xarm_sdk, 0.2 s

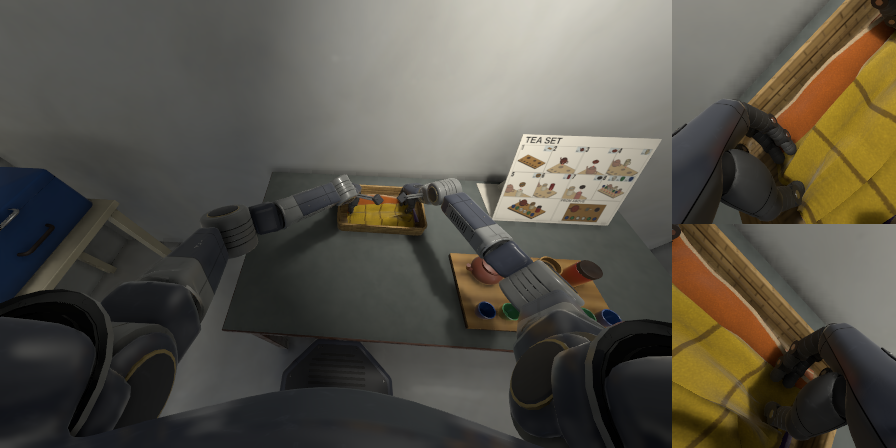R 643 -231 30, 1 1 -100, 98 21 1, 20, tips 15 28 125, 24 63 126, 6 65 125, -10 40 66, -22 39 60. L 634 -34 29, 1 0 -100, -97 23 -1, 26, tips 15 -25 124, 24 -66 125, 6 -65 125, -10 -40 66, -21 -39 60. Base. Head 3 56. Camera 103 3 695, 56 3 -83, 5 -100 0
right.set_servo_cartesian([643.5, -231.3, 30.0, 179.2, -0.2, 102.4])
right.set_gripper_position(179)
right.move_thumb(15.1, 28.4, 124.7)
right.move_index(23.5, 62.7, 125.7)
right.move_middle(6.4, 64.6, 125.4)
right.move_ring(-9.8, 40.3, 65.9)
right.move_little(-21.6, 39.1, 59.9)
left.set_servo_cartesian([634.2, -33.9, 29.1, -179.3, 0.0, -103.4])
left.set_gripper_position(226)
left.move_thumb(15.2, -25.1, 124.0)
left.move_index(23.6, -66.3, 125.2)
left.move_middle(6.3, -64.9, 125.2)
left.move_ring(-9.7, -40.1, 66.0)
left.move_little(-21.1, -39.0, 59.7)
base.move(0.0, 0.0, 0.0)
head.move(2.9, 55.9)

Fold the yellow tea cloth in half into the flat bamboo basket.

right.set_servo_cartesian([646.3, -230.6, 30.2, 179.1, -0.1, 102.4])
right.set_gripper_position(97)
right.move_thumb(15.1, 33.4, 124.7)
right.move_index(23.5, 56.7, 125.8)
right.move_middle(6.4, 59.6, 125.4)
right.move_ring(-9.8, 40.4, 66.3)
right.move_little(-21.0, 38.8, 59.2)
left.set_servo_cartesian([637.1, -34.1, 28.5, -179.2, 0.0, -103.4])
left.set_gripper_position(164)
left.move_thumb(15.2, -28.1, 124.0)
left.move_index(23.6, -61.3, 125.2)
left.move_middle(6.3, -60.0, 125.2)
left.move_ring(-9.7, -40.2, 65.8)
left.move_little(-20.8, -38.9, 59.7)
